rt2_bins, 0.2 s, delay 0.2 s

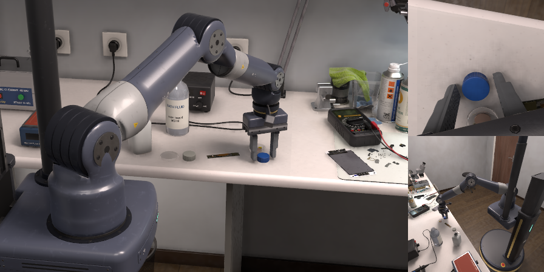R 375 558 20, 0 1 -100, -90 -44 -1, 45. Camera 422 -1083 862, -11 89 -44, 99 13 1

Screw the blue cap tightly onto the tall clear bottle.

0 128 128 128 128 128 128 151
